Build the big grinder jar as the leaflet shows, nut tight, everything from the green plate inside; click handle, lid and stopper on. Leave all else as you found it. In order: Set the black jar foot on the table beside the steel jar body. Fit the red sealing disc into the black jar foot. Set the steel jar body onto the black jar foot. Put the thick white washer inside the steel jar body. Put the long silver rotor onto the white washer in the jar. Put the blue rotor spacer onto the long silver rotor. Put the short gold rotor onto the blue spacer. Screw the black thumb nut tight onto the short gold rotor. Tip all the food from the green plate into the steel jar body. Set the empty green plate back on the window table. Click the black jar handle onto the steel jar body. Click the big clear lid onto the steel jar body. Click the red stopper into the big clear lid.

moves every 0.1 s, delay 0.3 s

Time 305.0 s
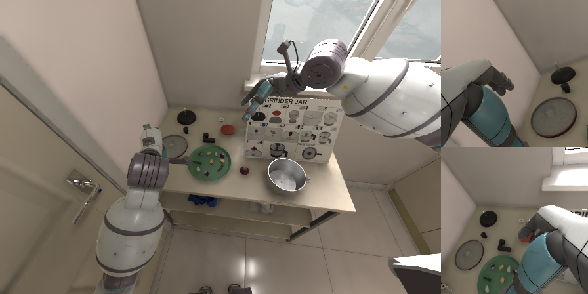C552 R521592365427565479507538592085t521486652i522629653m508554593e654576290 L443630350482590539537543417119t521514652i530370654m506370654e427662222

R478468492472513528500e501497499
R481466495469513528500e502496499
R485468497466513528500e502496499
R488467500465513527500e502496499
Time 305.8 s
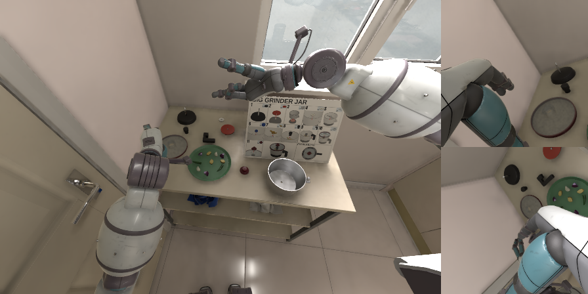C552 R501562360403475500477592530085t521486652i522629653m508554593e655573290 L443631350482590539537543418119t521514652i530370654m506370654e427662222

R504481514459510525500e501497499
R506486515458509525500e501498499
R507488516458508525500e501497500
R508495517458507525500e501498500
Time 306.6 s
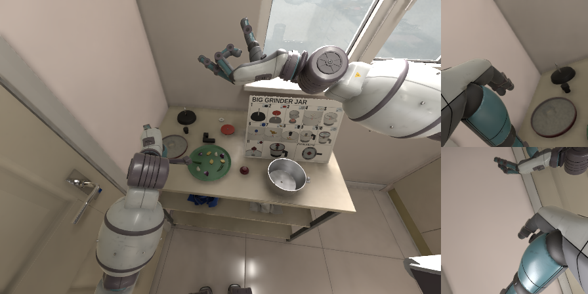C552 R506546375445465576417530453085t521486652i522629653m508554593e656568290 L443631350482590539537543417119t521514652i530370654m506370654e427662222

R510508512464506522500
R509510511466506522500e501500499
R509511510468507521500e501499500
R509512508470507520500e501498499
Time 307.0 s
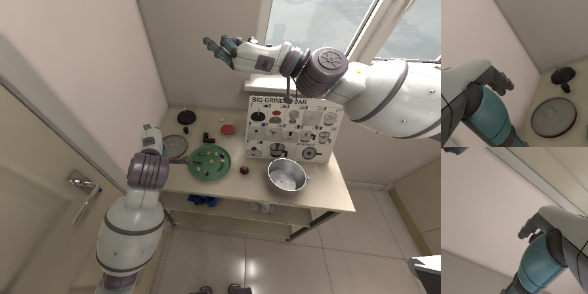C552 R511550382460500592412472462085t521486652i522629653m508554593e657567289 L443631350482590539537543417119t521514652i530370654m506370654e427662222

R508512507472507519500e501498499
R508511506475507518500e501497499
R507513505477507516500e501498500
R507512504479507515500e501498500
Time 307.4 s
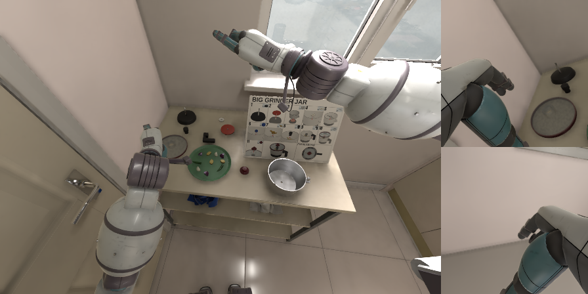C552 R516556386464533587425434493085t521486652i522629653m508554593e657566289 L443630350482590539537543417119t521514652i530370654m506370654e427662222

R506511503480506514500e501498500
R506509502483506512500e500498500
R505509502486505510500e500498500
R504507502488505508500
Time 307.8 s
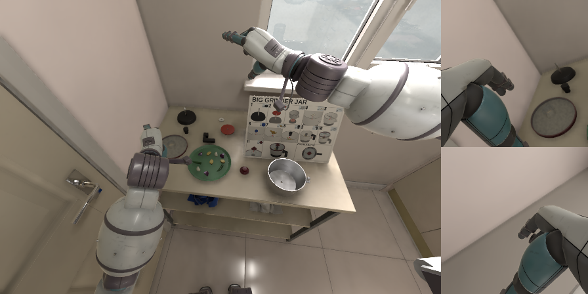C552 R519562388461552576444421526085t521486652i522629653m508554593e657565289 L443630350482590539537543417119t521514652i530370654m506370654e427662222

R504507501490504507500
R503505500492503505500
R502504501494502504500
hold
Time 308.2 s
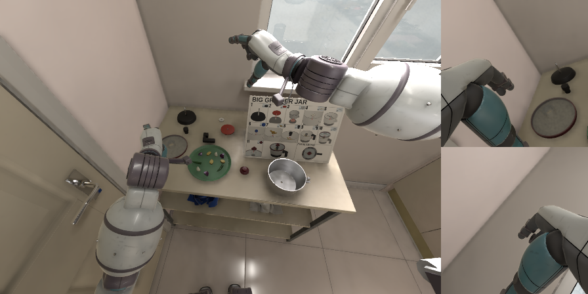C552 R521566388458562567458422546085t521486652i522629653m508554593e658565289 L443630350482590539537543417119t521514652i530370654m506370654e427662222

R500501500499501501500
hold
hold
hold
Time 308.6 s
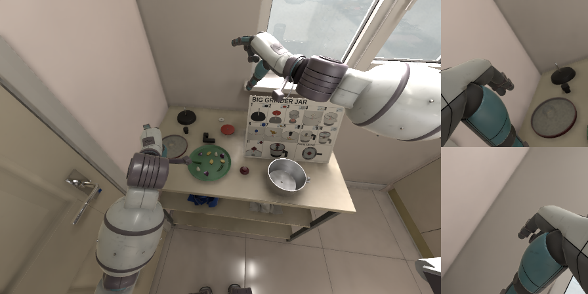C552 R521567388456564563464423553085t521486652i522629653m508554593e657565288 L443630350482590539537543417119t521514652i530370654m506370654e427662222

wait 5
R502500501499500500500
R513501504492504500500e505484496
R527501508483508501500
R539499511476513502500
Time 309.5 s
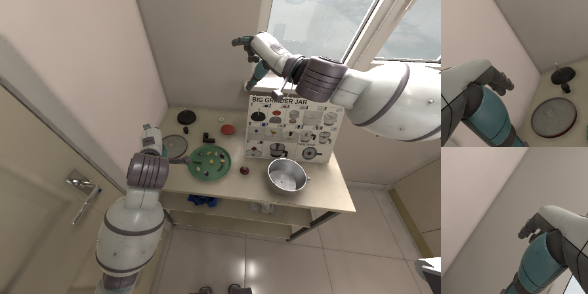C552 R521568388457565563464424554085t521486652i522629653m508554593e658565288 L443630350482590539537543417119t521514652i530370654m506370654e427662222

R547502513471517501500
R550501514469519499500
R550502515469520497500e497476508
R550503515470521495500e492479515
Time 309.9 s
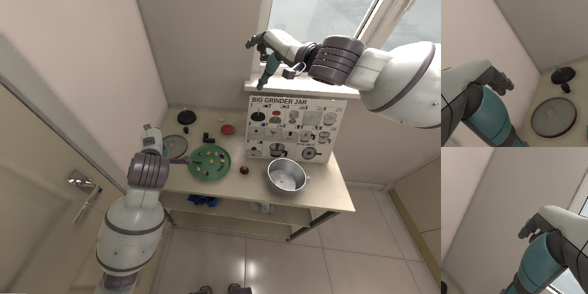C552 R537569393465582546478445581085t521486652i522629653m508554593e660554286 L443631350482590539537543417119t521514652i530370654m506370654e427662222

R550502516471522493500e487482522
R549502516472523490500e482484528
R546503515474522489500e479485530
R538502512479518489500e480487526
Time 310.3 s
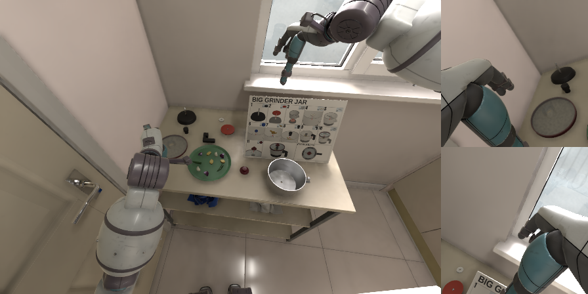C552 R560571397479597514505487599085t521486652i522629653m508554593e658545291 L443630350482590539537543418119t521514652i530370654m506370654e427662222

R529502509485514490500e483490521
R516501505492508493500
R505501502
hold
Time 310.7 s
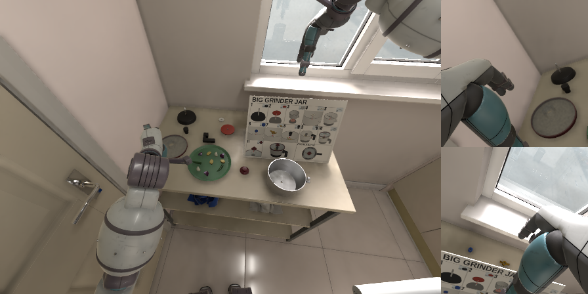C552 R578572401492599486532516593085t521486652i522629653m508554593e651540301 L443631350482590539537543418119t521514652i530370654m506370654e427662222

hold
hold
hold
R500501501
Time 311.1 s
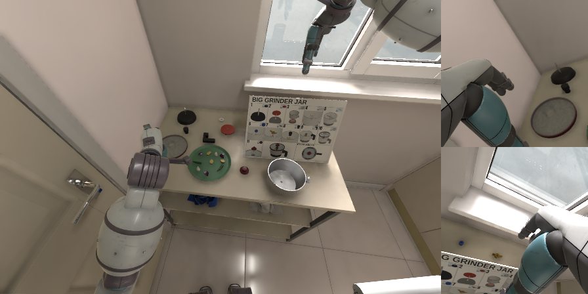C552 R579572402494598484535517592085t521486652i522629653m508554593e649539302 L443631350482590539537543417119t521514652i530370654m506370654e427662222

R500501501
R500501501
hold
hold
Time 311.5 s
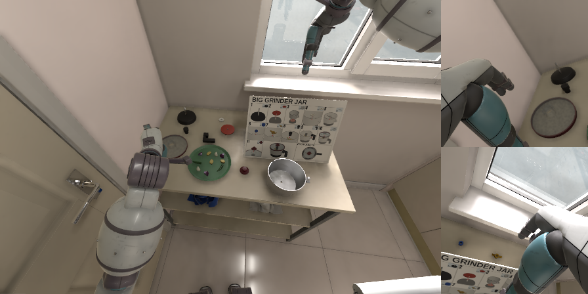C552 R579573402494599484535517592085t521486652i522629653m508554593e649539302 L443631350482590539537543417119t521514652i530370654m506370654e427662222

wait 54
R498501501i500497501
R487507505501497500500t500503501i499489502
R473515509501494501500t500507502i499486502
R461523514502492501500t500510501i500486501
R453526517503491501500t500511500i500489500e479508523
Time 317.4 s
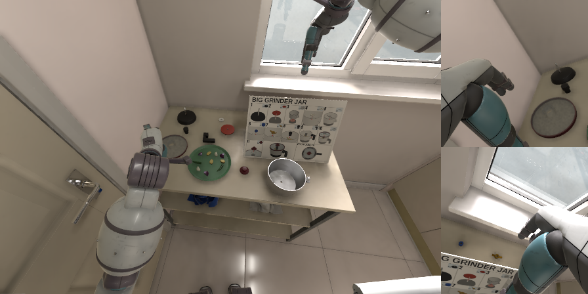C552 R577574403495599485533516593083t521487652i522625654m508554593e648540304 L443631350482590539537543418119t521514652i530370654m506370654e426662222

R449529518503490501500t500510500i500489500e476509525
R448528518503489501500t500510500i500489500e474511525
R448529518503489501500t500510500i500489500e472513524
R449529518503489501500t500511500i500489500e471514524
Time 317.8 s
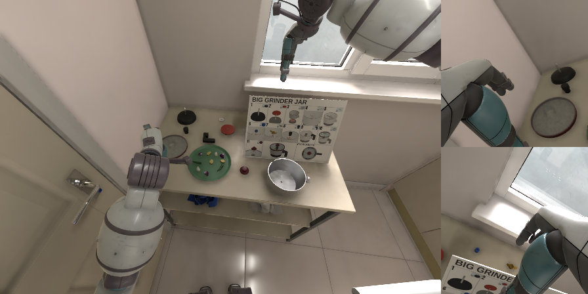C552 R558585410496599486520514597061t522500653i521608655m508554593e640544313 L443631350482590539537543417119t521514652i530370654m506370654e427662222

R448529518503489501500t500510500i501490500e469515523
R448531518503489501500t500511500i501489500e468516522
R448527519504489502500t500510500i501489500e466514521
R448530518503489501500t500510500i501490500e464516520
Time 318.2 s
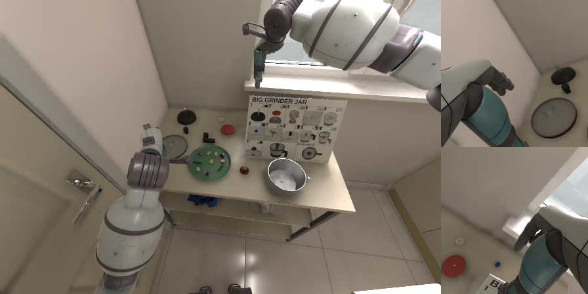C552 R535598418497599489503511599041t522512653i522595655m508554593e626550324 L443631350482591539537542417119t521514652i530370654m506370654e427662222

R448530518503490501500t500510500i500495500e462516519
R448529518504490501500t500510500i500496500e461516518
R449530518504489500500i500499500e459517516
R449529518503489500500t500507498i501489498m500500499e456517515
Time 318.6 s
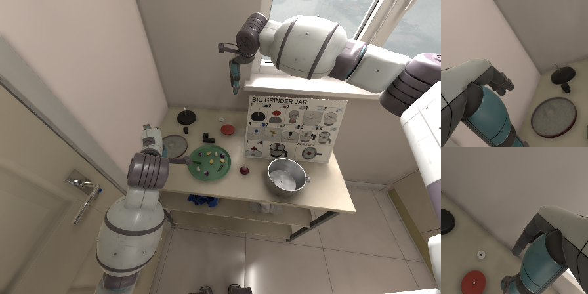C552 R513610426498600492487508599023t522525653i523583655m508554593e610556333 L443631350482590539537543418119t521514652i530370654m506370654e427662222

R448528518503489501500t500501500i500499500m500501500e454516513
R448530518503489501500t500502500e452516511
R448529519503489500500t500506499i500496499e449516510
R448529519504490500500t501518495i502484495m500500496e446516507
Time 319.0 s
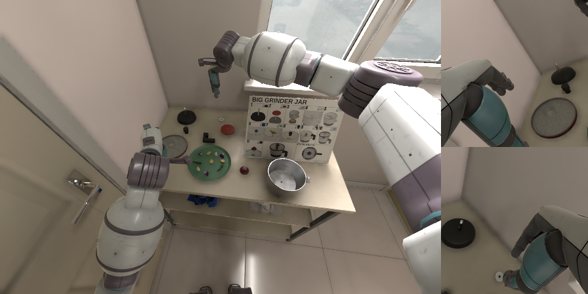C552 R490623434499600495471505596012t522533653i524576654m508554592e590563340 L443631350482590539537543417119t521514652i530370654m506370654e427662222

R449530518504490500500t500501500i500503500m500500501e444516504
R452525517503490500500e442513501
R461523514503492500500t499491503m500500502e448512498
R471517511503494500500i499504501e460509497
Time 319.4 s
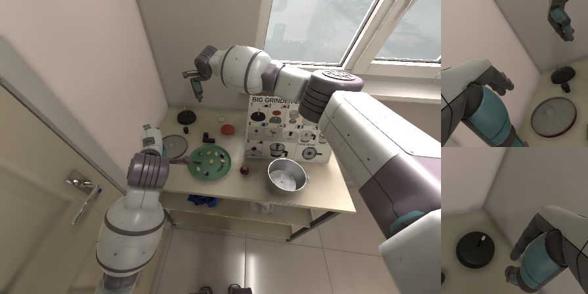C552 R468635441500600498456501590000t522544650i525570652m508555590e566569343 L443630350482590539537543418119t521514652i530370654m506370654e427662222

R485508506
R496504502
hold
hold
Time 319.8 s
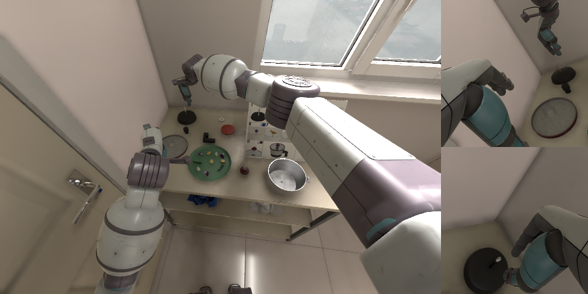C552 R455643446500600500447500585013t521535653i523581655m508555593e548573342 L443631350482590539537543417119t521514652i530370654m506370654e427662222

hold
hold
R500499500
R500499500
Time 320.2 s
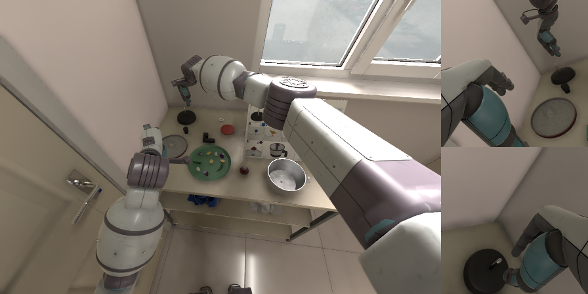C552 R454643446500600501448499585013t521535653i523581655m508555593e548573342 L443631350482590539537543417119t521514652i530370654m506370654e427662222

hold
hold
hold
R493510501t500498500i500502500
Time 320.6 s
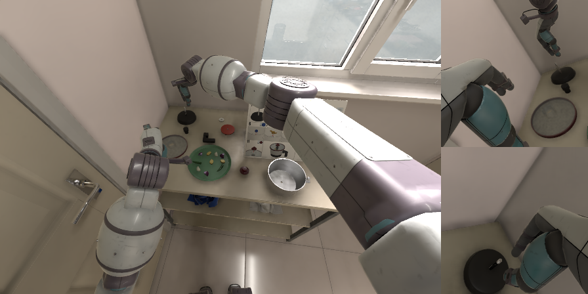C552 R454642446500600501448499585013t521535653i523581655m508555593e548573342 L443631350482590539537543417119t521514652i530370654m506370654e427662222

R487520502
R487527501500499500500
R492526501
R497522500
R500515500
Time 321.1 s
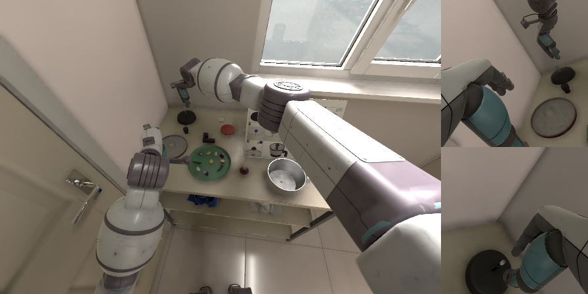C552 R451648447500600501448499585015t521533653i523583655m508555593e540577340 L443631350482590539537543417119t521514652i530370654m506370654e427662222

R501508500
hold
hold
hold
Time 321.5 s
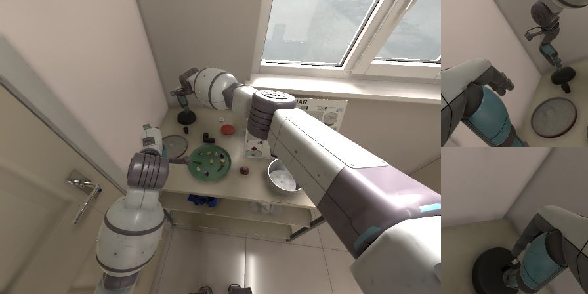C552 R450656447500600501447499585016t521533653i523583655m508555593e537580339 L443630350482590539537543417119t521514652i530370654m506370654e427662222

hold
hold
R501500500
R501499500
hold
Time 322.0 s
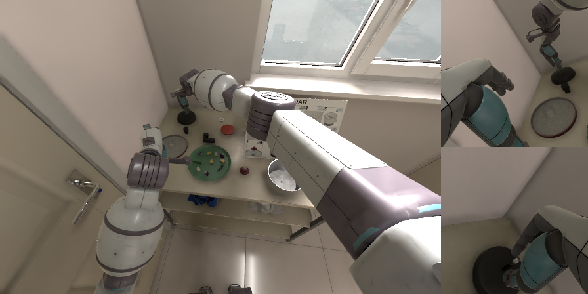C552 R450657447500600501447499585016t521533653i523583655m508555593e537580339 L443631350482590539537543417119t521514652i530370654m506370654e427662222

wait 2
Rt500503500i500499500
Rt500506500i500496500
Ri500496500
Rt500505500i500495500
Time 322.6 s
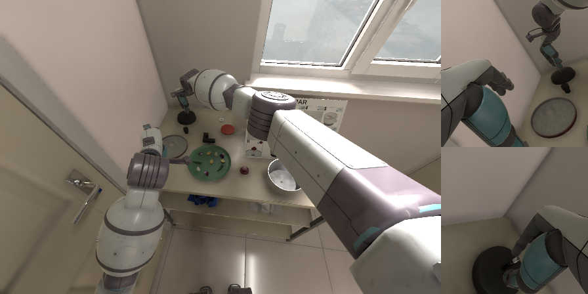C552 R450656447500600501447499585015t521533653i523583655m508555593e537580339 L443631350482590539537543417119t521514652i530370654m506370654e427662222

Rt500505500i500495500
Rt500505500i501495500
Rt500505500i501495500
Rt500505500i501495500
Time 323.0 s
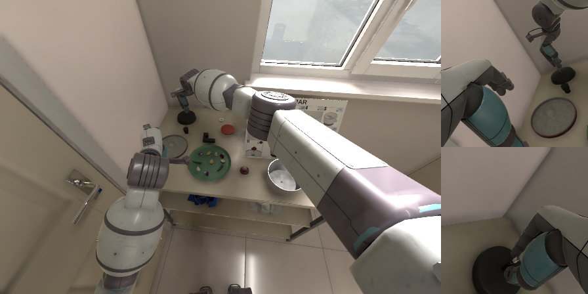C552 R450656447500600501447499585005t521540653i523577655m508555593e537580339 L443631350482590539537543417119t521514652i530370654m506370654e427662222

Rt500505500i499500500
Rt500505500i500501500
Rt500505500
Rt500502499i501495499
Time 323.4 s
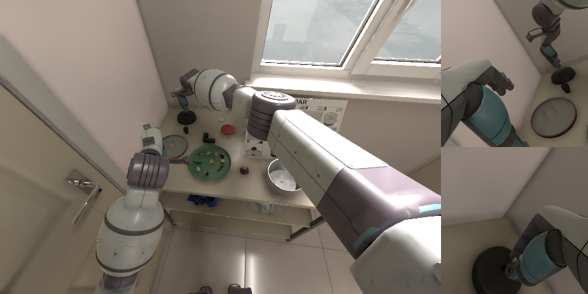C552 R450656447500600501447499585000t522546653i524574655m508555593e537580339 L443631350482590539537543417119t521514652i530370654m506370654e427662222

Rt501507497i502489497m500500497
Rt501511495i502485495m500499496
Rt501513495i502486495m500500496
Rm500500496
Rm500500496
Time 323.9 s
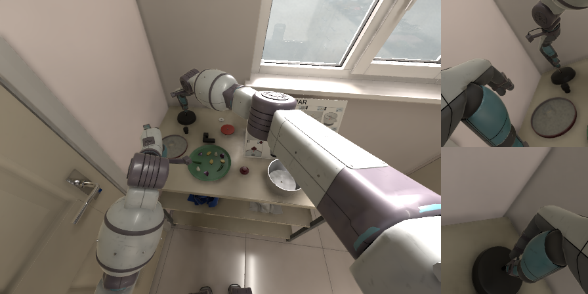C552 R450656447500600501447499585000t522549653i525572655m508555591e537580339 L443631350482590539537543417119t521514652i530370654m506370654e427662222

Rm500500496
Rm500500496
R501498499
R503488497m500500496
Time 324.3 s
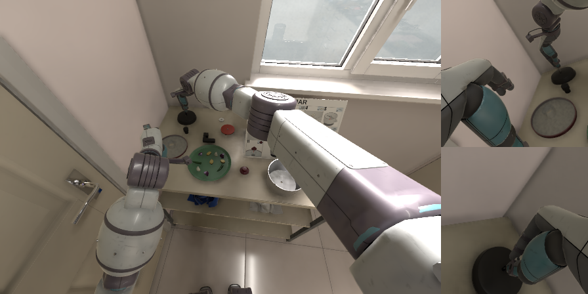C552 R450656447500600501447499585000t521549653i524572654m508555586e537580339 L443631350482590539537543417119t521514652i530370654m506370654e427662222

R507476492500499500500e528487507
R517469481500497500500e551485509
R528471469499497500500t502513496m500501498e566488506
R535474461499496501500e573491501
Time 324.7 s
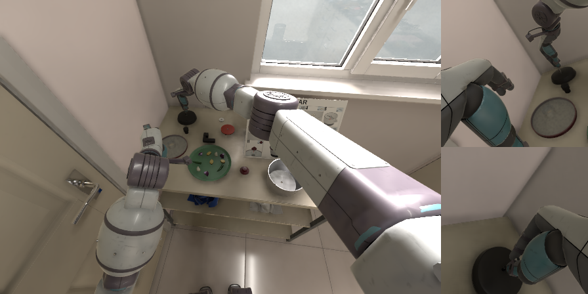C552 R451653446500600501447499585000t521549653i524572654m508555581e544578340 L443631350483590539537543417119t521514652i530370654m506370654e427662222

R538472458499495501500e573489496
R540474455498495500500e569489492
R540476454498495500500e565489488
R540475454499495500500e561488485
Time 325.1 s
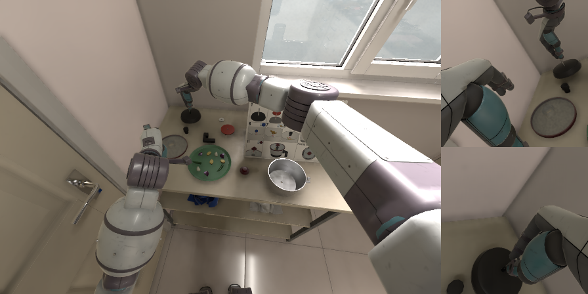C552 R463641432500600502443498582000t521549653i524571654m508556579e574573341 L443630350483590539537543417119t521514652i530370654m506370654e427662222

R540475454498496500500e557488482
R541478454498496500500e555488480
R541478454498495500500e553487477
R542478455498495500500e551487474
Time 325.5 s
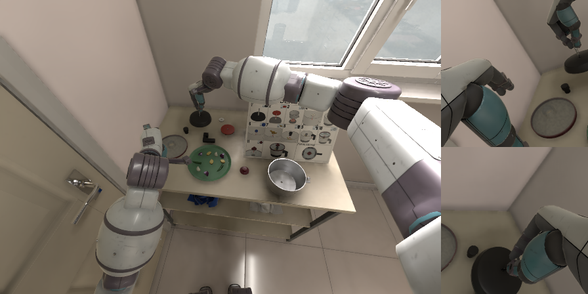C552 R480631413499600503437498578000t521549653i524571654m508556579e601568335 L443631350483590539537543417119t521514652i530370654m506370654e427662222

R543476457499495500500e550485471
R545478458498495499500e549485468
R547477460498495499500e547485465
R548476462499495500500e546485461
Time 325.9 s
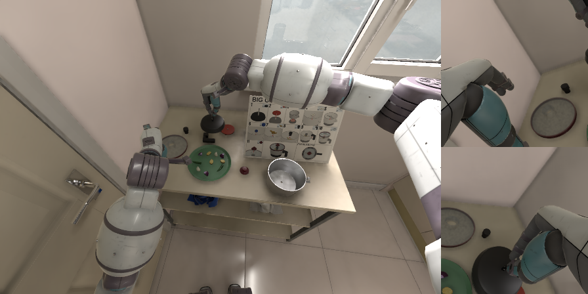C552 R498622394499600502432498574000t521549653i524571654m508556579e625563323 L443631350483590539537543417119t521514652i530370654m506370654e427662222

R549477463499495500500t504513495i502488496e545485458
R550477465498496500500e542485455
R552477467498496500500e540485451
R553476469499495499500e537484448
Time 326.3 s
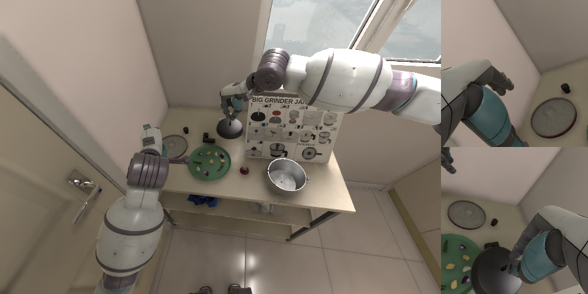C552 R519612376499600502427498569000t521549653i524571654m508556579e645557306 L443631350483590539537543417119t521514652i530370654m506370654e427662222

R554478471499495499500e535486445
R554477473499495500500e531487443
R556478474498495500500e527489442
R557479476499496500500e523489441
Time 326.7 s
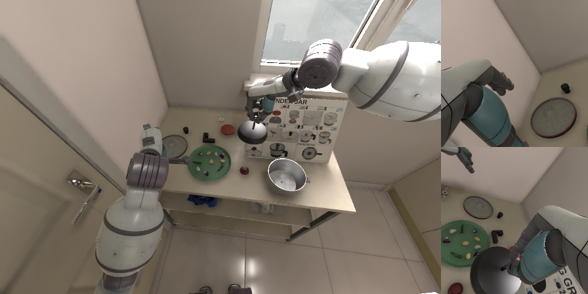C552 R541602362500600502423498564000t522549652i525572655m508556579e662550283 L443631350483590539537543417119t521514652i530370654m506370654e427662222

R558483476499496500500
R559490475499495499500
R560496475499495499500
R558510476499495500500
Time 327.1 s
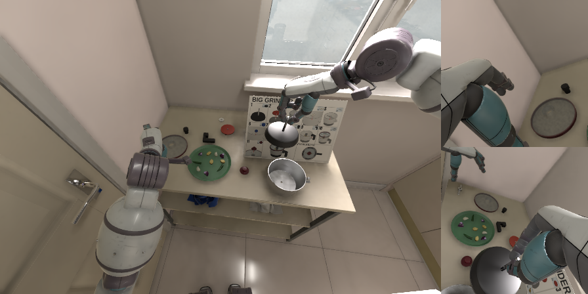C552 R565594351499600502419498559000t522549652i525572655m508556579e673546257 L443631350483590539537543417119t521514652i530370654m506370654e427662222

R555522478499496500500
R548535481499496499500
R539545484499495499500
R530554488499495500500
